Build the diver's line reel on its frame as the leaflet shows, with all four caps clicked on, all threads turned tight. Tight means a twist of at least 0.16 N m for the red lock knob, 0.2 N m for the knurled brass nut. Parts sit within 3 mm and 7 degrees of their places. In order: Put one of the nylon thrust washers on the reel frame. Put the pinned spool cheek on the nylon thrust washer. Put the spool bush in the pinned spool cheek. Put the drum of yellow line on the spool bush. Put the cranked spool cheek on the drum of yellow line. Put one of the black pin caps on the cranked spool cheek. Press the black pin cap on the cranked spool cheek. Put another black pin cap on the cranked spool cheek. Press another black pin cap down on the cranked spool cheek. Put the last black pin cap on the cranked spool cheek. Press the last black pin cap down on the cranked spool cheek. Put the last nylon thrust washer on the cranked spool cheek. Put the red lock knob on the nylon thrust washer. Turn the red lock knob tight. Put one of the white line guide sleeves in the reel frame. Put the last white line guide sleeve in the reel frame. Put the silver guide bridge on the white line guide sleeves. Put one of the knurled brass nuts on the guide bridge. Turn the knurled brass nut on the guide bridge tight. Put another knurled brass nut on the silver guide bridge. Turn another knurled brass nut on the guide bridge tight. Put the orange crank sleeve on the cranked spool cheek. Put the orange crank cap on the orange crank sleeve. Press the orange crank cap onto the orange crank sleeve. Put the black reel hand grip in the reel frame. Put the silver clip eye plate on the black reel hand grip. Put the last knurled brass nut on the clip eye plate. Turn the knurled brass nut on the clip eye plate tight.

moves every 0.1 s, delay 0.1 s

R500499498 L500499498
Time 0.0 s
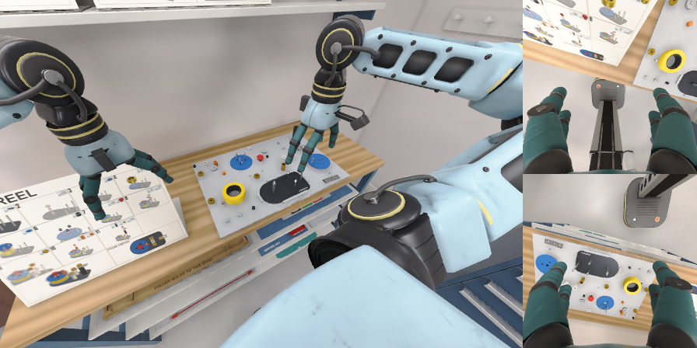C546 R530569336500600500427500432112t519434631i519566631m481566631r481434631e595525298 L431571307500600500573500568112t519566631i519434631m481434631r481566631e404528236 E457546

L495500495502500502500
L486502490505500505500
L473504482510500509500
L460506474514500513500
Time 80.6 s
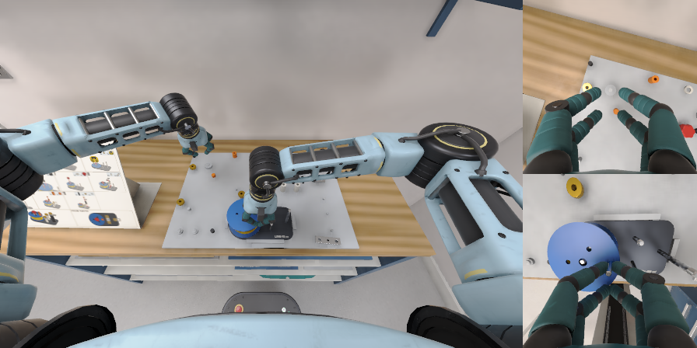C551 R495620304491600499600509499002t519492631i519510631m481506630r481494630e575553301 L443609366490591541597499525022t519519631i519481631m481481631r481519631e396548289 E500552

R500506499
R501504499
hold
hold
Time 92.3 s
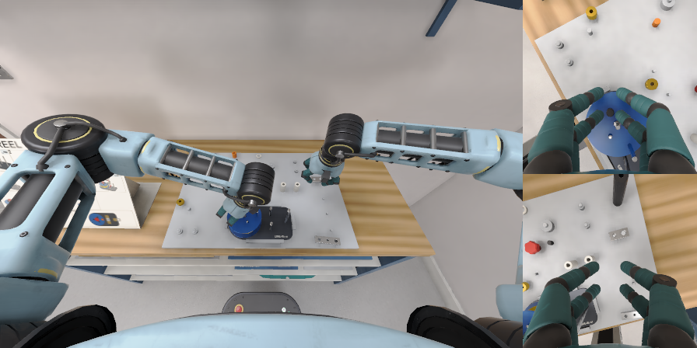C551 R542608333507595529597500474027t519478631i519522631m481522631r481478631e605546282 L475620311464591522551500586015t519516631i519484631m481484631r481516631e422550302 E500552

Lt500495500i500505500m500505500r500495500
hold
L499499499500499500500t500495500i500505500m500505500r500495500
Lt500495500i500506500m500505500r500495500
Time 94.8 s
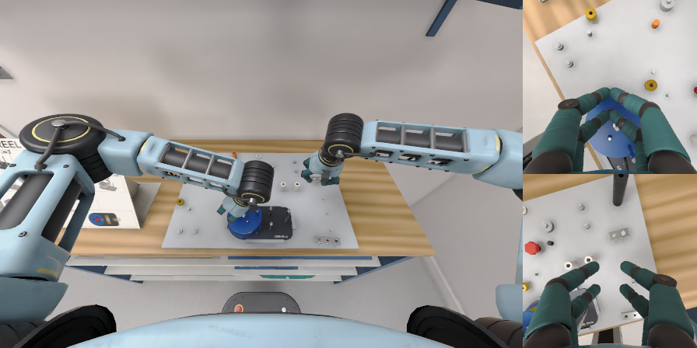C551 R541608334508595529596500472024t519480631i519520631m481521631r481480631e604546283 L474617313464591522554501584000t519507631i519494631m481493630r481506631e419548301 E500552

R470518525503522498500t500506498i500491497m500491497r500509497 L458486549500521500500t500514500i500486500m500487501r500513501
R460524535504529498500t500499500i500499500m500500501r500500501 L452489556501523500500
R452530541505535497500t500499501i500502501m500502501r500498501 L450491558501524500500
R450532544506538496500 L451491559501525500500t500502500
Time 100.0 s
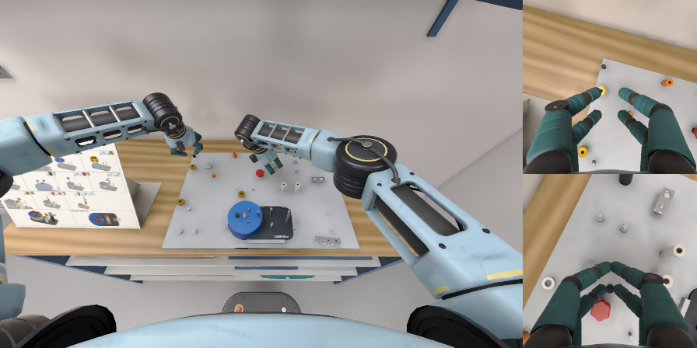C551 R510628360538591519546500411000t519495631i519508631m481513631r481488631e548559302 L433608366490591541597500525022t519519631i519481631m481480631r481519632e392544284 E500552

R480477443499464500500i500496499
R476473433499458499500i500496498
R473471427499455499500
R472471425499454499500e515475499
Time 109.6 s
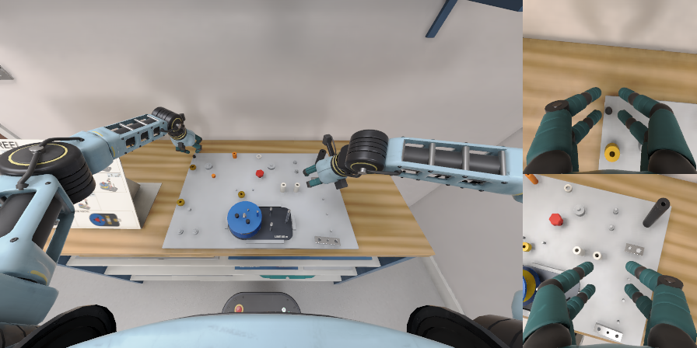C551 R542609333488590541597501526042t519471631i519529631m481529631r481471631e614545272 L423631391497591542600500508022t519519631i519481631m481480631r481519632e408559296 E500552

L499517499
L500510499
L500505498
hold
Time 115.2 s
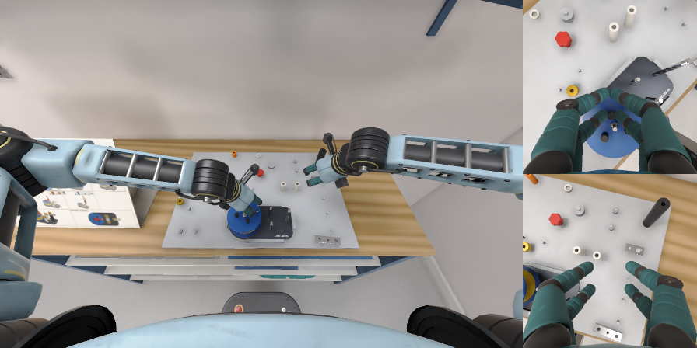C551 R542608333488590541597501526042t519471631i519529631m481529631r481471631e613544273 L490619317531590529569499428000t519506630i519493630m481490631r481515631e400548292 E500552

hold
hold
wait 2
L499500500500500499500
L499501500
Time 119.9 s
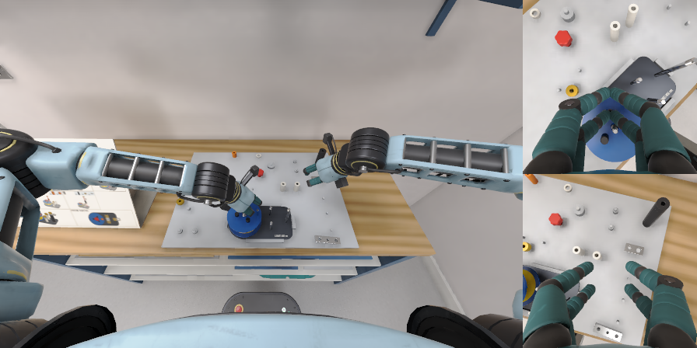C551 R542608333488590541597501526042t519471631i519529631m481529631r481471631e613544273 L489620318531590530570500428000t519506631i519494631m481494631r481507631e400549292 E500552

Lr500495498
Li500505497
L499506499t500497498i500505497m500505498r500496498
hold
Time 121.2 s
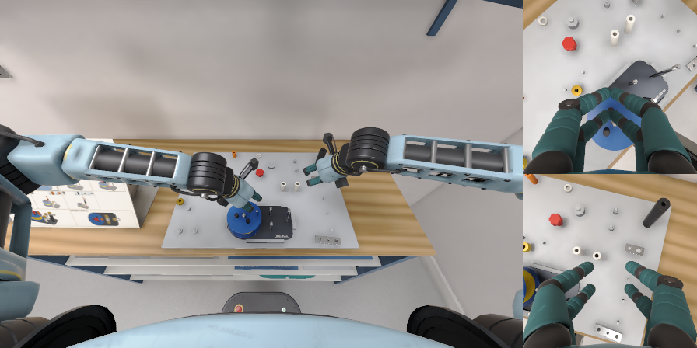C551 R542608333488590541597501526042t519471631i519529631m481529631r481471631e614544272 L489612317531590530570500429000t519507631i519494631m481494631r481507631e399545291 E500552

hold
hold
hold
Lr500497498
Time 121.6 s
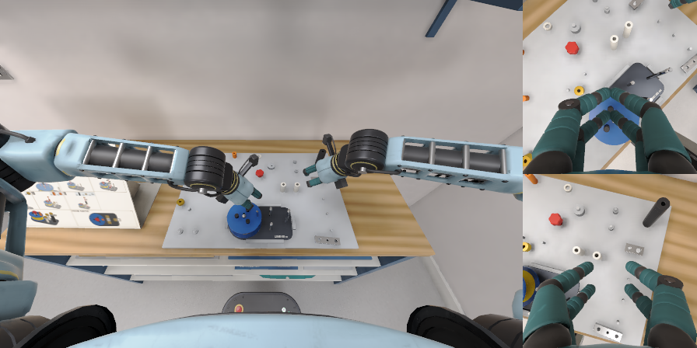C551 R542609333488590541597501526042t519471631i519529631m481529631r481471631e613544273 L489610317531590530570500428000t519507631i519494631m481494631r481507631e398544291 E500552

Lt500506502i500496502m500496502r500504502
Lt500519505i500476506m500478505r500522505
Lt500546504i500458505m500453504r500546504
Lt500551499i500453501m500448500r500553499
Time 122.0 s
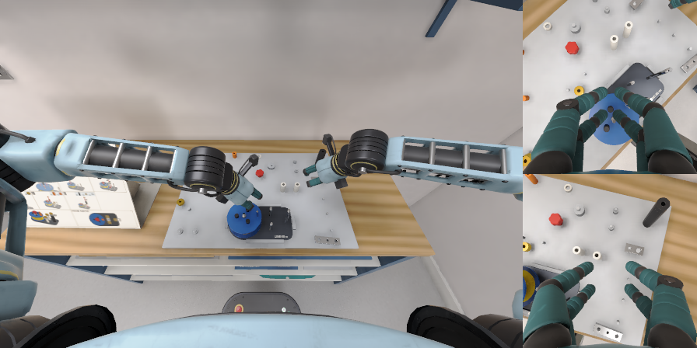C551 R542609333488590541597501526042t519471631i519529631m481529631r481471631e613544273 L489610317531590530570500428019t519519634i519483635m481484634r481517634e398544291 E500552

Lt500538496i500457495m500463498r500539497
Lt500520495m500475495r500524495
hold
Lt500503499m500493497r500505498
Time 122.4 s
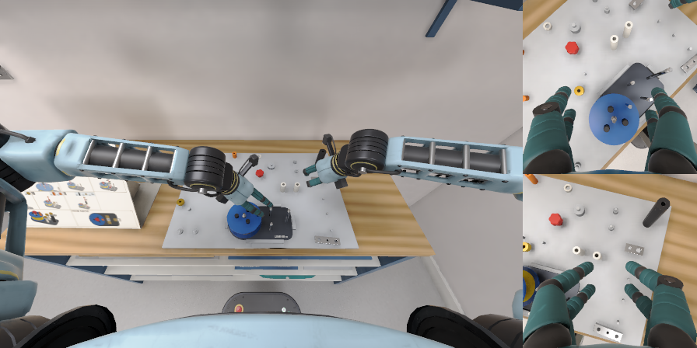C551 R542609333488590541597501526042t519471631i519529631m481529631r481471631e613544273 L489610317531590530570500428112t519565632i519437633m481438633r481564633e398544291 E500552

L500500499t500496500i500503499m500502499r500497499
L500501503t500487499i500512499m500512499r500488499
L501503509500499499500t500488500
L501504514501498499500t500490499i500510499m500510499r500489499
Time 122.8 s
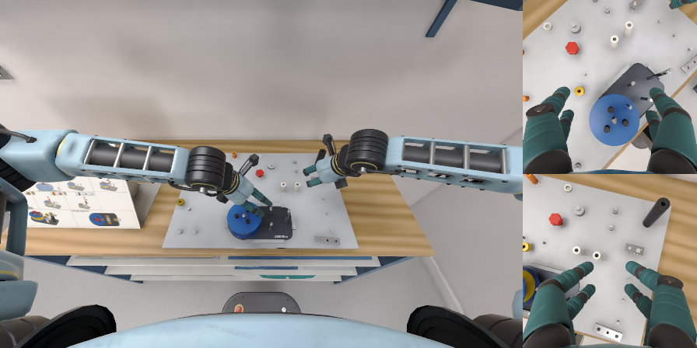C551 R542609333488590541597501526042t519471631i519529631m481529631r481471631e613544273 L490611318531590530570500428101t519558632i519441632m481441632r481559632e399544291 E500552

L501505518501497499500t500489500i500511500m500510500r500489500
L501506520502497499500t500489497i500512497m500511498r500488497
L502507522502497498500t500488491i500512492m500512493r500488492
L502507524502497498500t500485484i500514486m500512487r500486486
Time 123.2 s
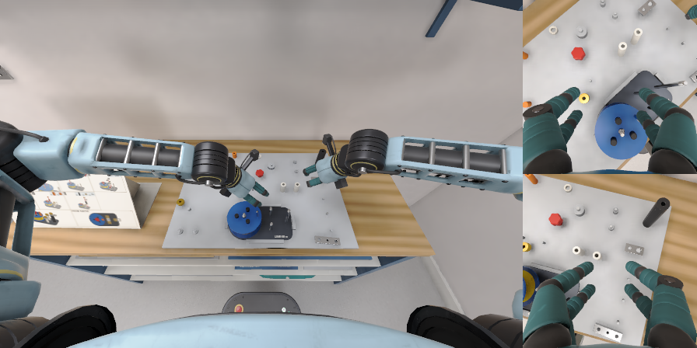C551 R542609333488590541597501526042t519471631i519529631m481529631r481471631e613544273 L490613325531590532572500431074t519544630i519454630m481454631r481546630e400546292 E500552

L502507525502496498500t500485484i500516484m500516483r500484484
L502507526502496498500t500488487i500513486m500514485r500487486
L502507525503496498500t500491492i500510490m500511489r500490490
L502507525503496498500t500494496i500508494m500509493r500492494
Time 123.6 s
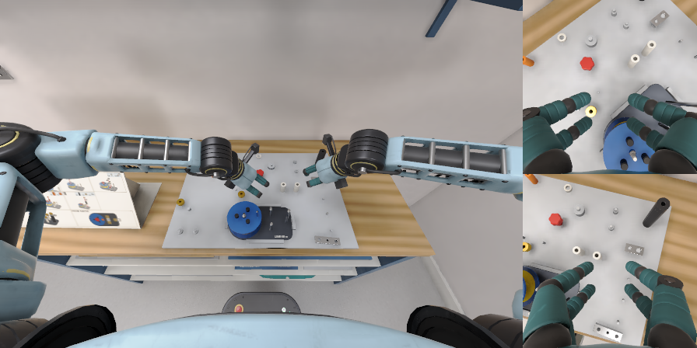C551 R542609333488590541597501526042t519471631i519529631m481529631r481471631e613544273 L491615334532588535575499434039t519527612i519471614m481471614r481529614e402548294 E500552

L502507525503496498500t500499500i500503499m500503499r500497499
L502507526502497499500t500498500i500501499m500501499r500499499
L502507526502497499500i500502499m500502499r500498499
L502507525503496498500e511503506
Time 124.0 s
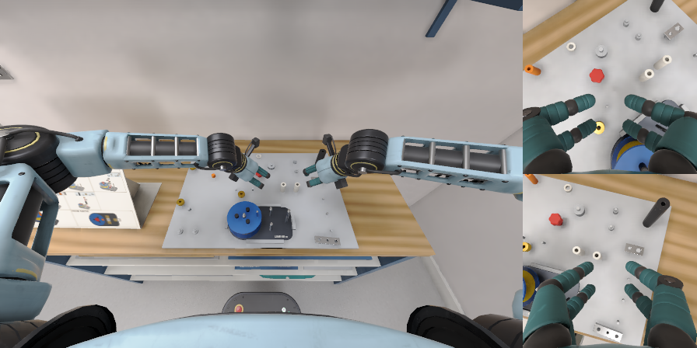C551 R542609333489590541597501526042t519471631i519529631m481529631r481471631e613544273 L492618344531587538578499437031t519523610i519476610m481476610r481524610e405550296 E500552

L502507525503496498500t500499499
L502507525503496498500
L502507525503496499500
L503507525503496498500
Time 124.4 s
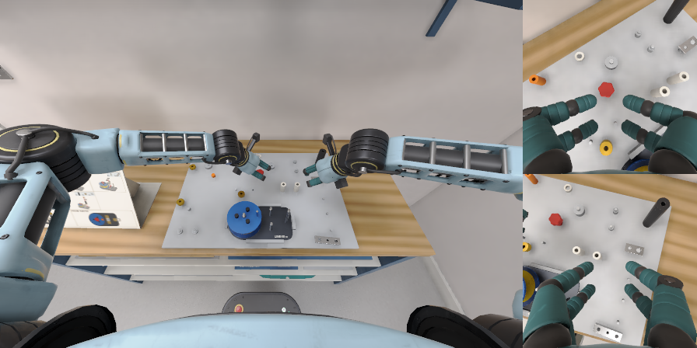C551 R542609333488590541597501526042t519471631i519529631m481529631r481471631e613544272 L493621355531585543581500442028t519522609i519478609m481478609r481522609e411552298 E500552

L502507525503496498500
L502507526502497498500
L502507526502497499500
L502507525503496499500
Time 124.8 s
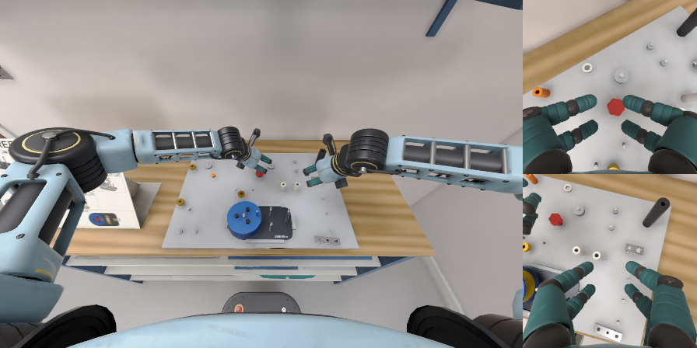C551 R542609333489590541597501526042t519471631i519529631m481529631r481471631e613544272 L494624363531584545583499445027t519522609i519478609m481478609r481522609e414554299 E500552

L502507525503496499500
L502507525503496498500
L502507525503496498500
L502507525503496498500
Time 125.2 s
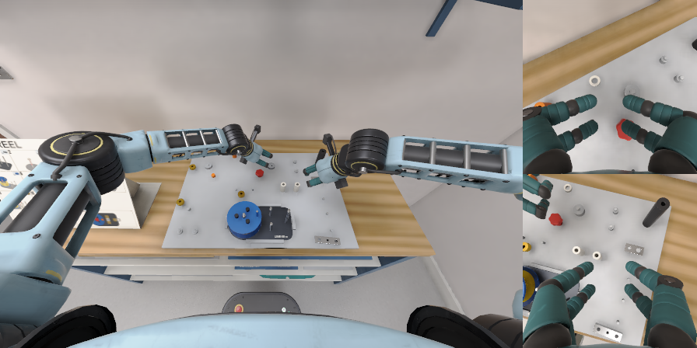C551 R542609333488590541597501526042t519471631i519529631m481529631r481471631e613544272 L495627373530582549586499449027t519522609i519478609m481478609r481522609e420557301 E500552

L502507525503496499500
L502506524503497499500
L502506523503497499500
L502506521503497499500
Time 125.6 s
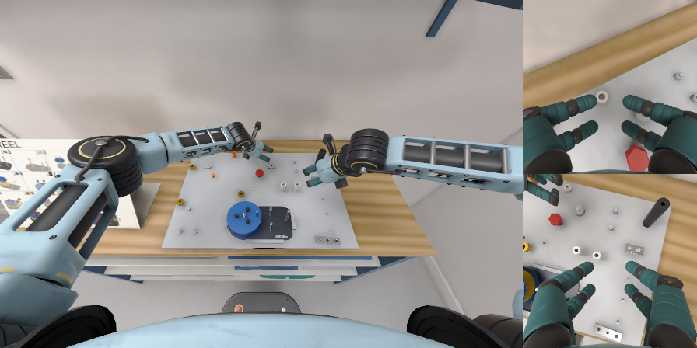C551 R542609333489590541597501526042t519471631i519529631m481529631r481471631e613544272 L496629382529580552588499452027t519522609i519478609m481478609r481522609e427561302 E500552

L502505520503497499500
L502505517502497499500
L501504515502497499500
L501503512
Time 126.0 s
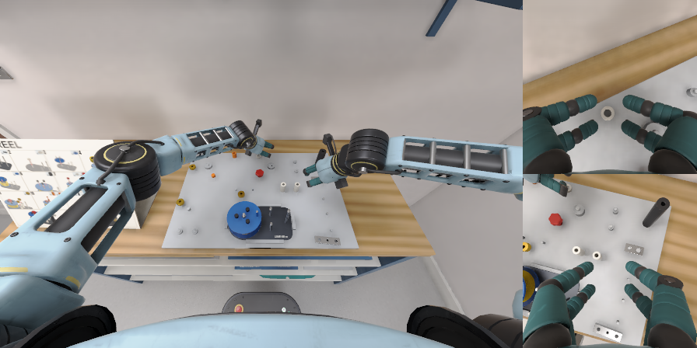C551 R542609333488590541597501526042t519471631i519529631m481529631r481471631e613544272 L497632391528579555590499456027t519522609i519478609m481478609r481522609e437565302 E500552

L500502510502498499500
L500501506
hold
hold
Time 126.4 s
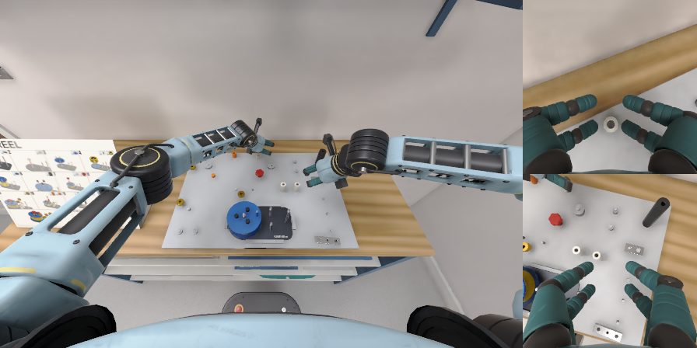C551 R542609333488590541597501526042t519471631i519529631m481529631r481471631e613544272 L497633394527578557590499457027t519522609i519478609m481478609r481522609e440567302 E500552

hold
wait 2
L498498497
hold
hold
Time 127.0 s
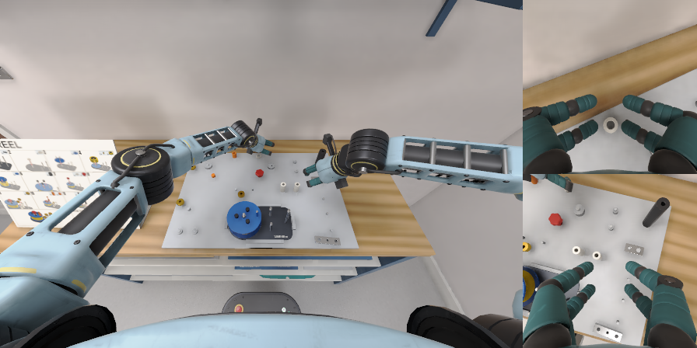C551 R542609333488590541597501526042t519471631i519529631m481529631r481471631e613544272 L497633394527578557591499457027t519522609i519478609m481478609r481522609e440567302 E500552

hold
L499507497500500501500
L499514496
L500518495
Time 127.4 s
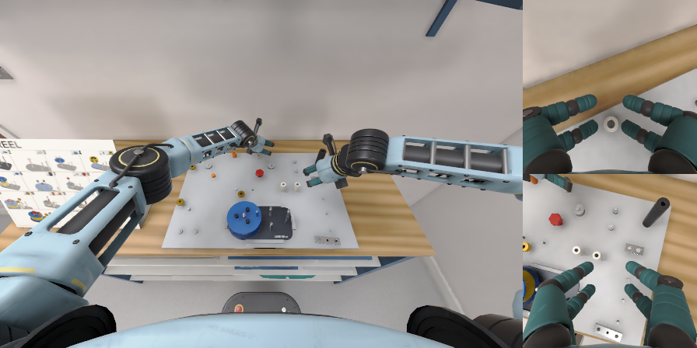C551 R542609333488590541597501526042t519471631i519529631m481529631r481471631e613544272 L497633393527578557591500458027t519522609i519478609m481478609r481522609e440567302 E500552

L500516496
L499511497
hold
hold
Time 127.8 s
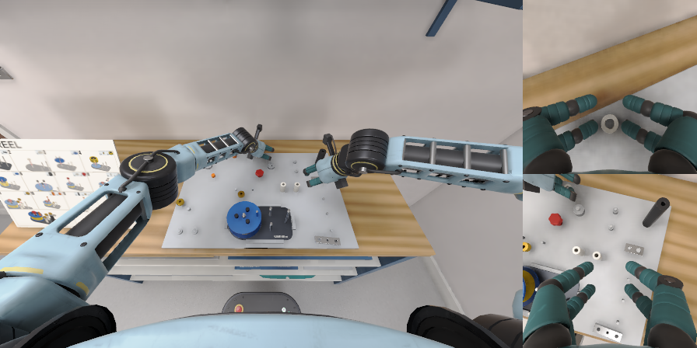C551 R542609333488590541597501526042t519471631i519529631m481529631r481471631e613544272 L497639393527578557590500457027t519522609i519478609m481478609r481522609e443570301 E500552

Lt500494500i500506500m500506500r500494500
Lt500496500i500503500m500504500r500496500
Lt500498499i500504498m500504498r500496498
Lt500495500i500505500m500505500r500495500
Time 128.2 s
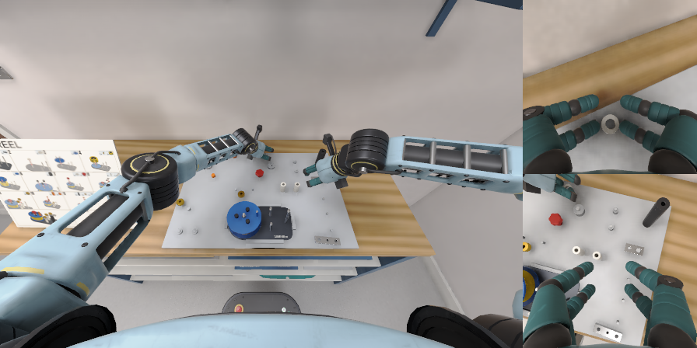C551 R542609333488590541597501526042t519471631i519529631m481529631r481471631e613544272 L497640393527578557590500457021t519518609i519481609m481481609r481519609e443570301 E500552

Lr500495500
Li500504501m500504501
Lt500496500i500505500m500499500r500501500
Lt500499499i500502499m500502499r500498499
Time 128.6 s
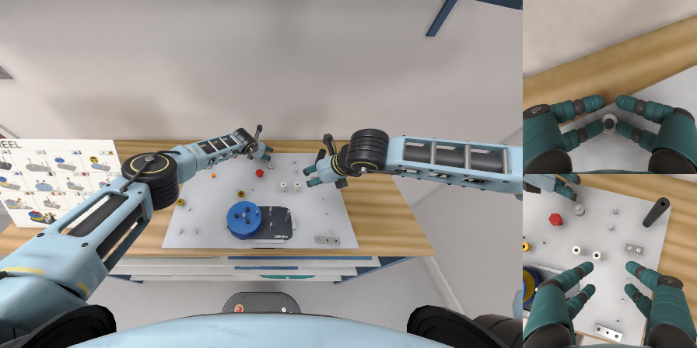C551 R542609333488590541597501526042t519471631i519529631m481529631r481471631e613544272 L497640393527578557590500457012t519513609i519485609m481485609r481515609e443570301 E500552

Lt500498498i500504497m500505497r500495497
Lt500497498i500504497m500507497r500493497
Li500505497m500507496r500493496
Lm500508496
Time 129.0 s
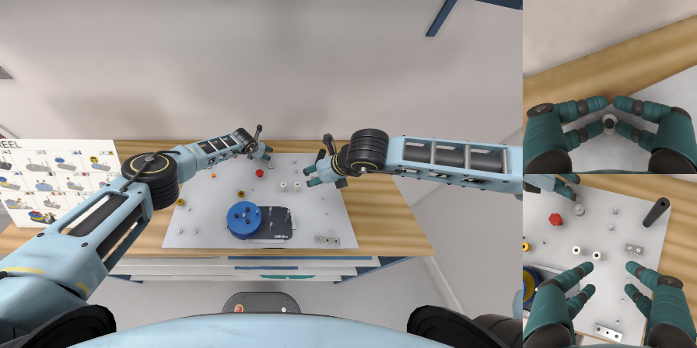C551 R542609333488590541597501526042t519471631i519529631m481529631r481471631e613544272 L497640393526578557590500457002t519510607i519491606m481485609r481514609e443570301 E500552

Li500502499r500493496
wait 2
L499501498
hold
L499494498
L499486498
L499478499
